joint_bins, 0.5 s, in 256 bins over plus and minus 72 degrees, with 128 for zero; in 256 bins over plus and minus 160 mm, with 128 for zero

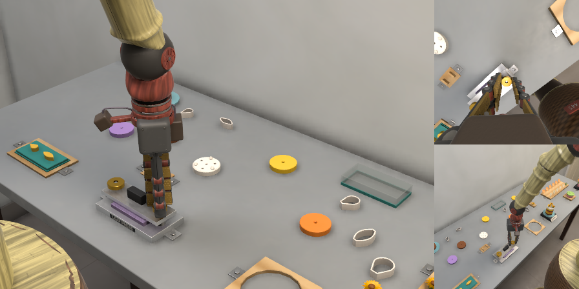R joints -14 8 43 107 1 22 52, 445 104 62, -1 0 -100, -62 -78 0, 25. Torso joints 269. Base. Camera -143 -642 737, 60 61 -51, 70 -71 -3

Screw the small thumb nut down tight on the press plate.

128 128 128 128 127 129 233 39 128 128 128 128
